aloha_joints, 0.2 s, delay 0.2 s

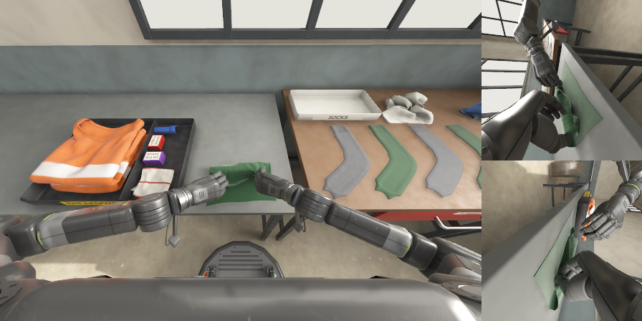R joints 19 50 -57 129 5 -36 -27, 390 -89 21, 82 0 -57, 0 100 0, 0, tips 18 53 119, 20 61 126, 4 48 122, -13 49 122, -28 52 109. L joints 37 59 -76 140 1 -43 -1, 345 97 50, 72 0 -70, -8 99 -8, 35, tips 15 -22 124, 21 -72 125, 4 -72 125, -12 -72 122, -28 -74 109. Torso joints 281. Base. Head 0 52. Camera 89 0 561, 58 0 -82, 0 -100 0
[0.638, 1.035, -1.318, 2.451, 0.020, -0.758, -0.017, 0.36, 0.015, -0.022, 0.124, 0.021, -0.072, 0.125, 0.004, -0.072, 0.125, -0.012, -0.072, 0.122, -0.028, -0.074, 0.109, 0.337, 0.867, -0.996, 2.259, 0.081, -0.629, -0.479, 0.00, 0.018, 0.053, 0.119, 0.020, 0.061, 0.126, 0.004, 0.048, 0.122, -0.013, 0.049, 0.122, -0.028, 0.052, 0.109, 0.281, 0.000, 0.000, 0.000, 0.002, 0.908]

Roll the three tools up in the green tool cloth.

[0.733, 1.063, -1.300, 2.487, 0.236, -0.800, -0.006, 0.36, 0.015, -0.022, 0.124, 0.021, -0.072, 0.125, 0.004, -0.072, 0.125, -0.013, -0.071, 0.122, -0.028, -0.074, 0.109, 0.337, 0.868, -0.996, 2.259, 0.081, -0.629, -0.479, 0.00, 0.022, 0.080, 0.099, 0.019, 0.032, 0.113, 0.005, 0.042, 0.119, -0.013, 0.049, 0.122, -0.028, 0.052, 0.109, 0.281, 0.000, 0.000, 0.000, 0.001, 0.908]
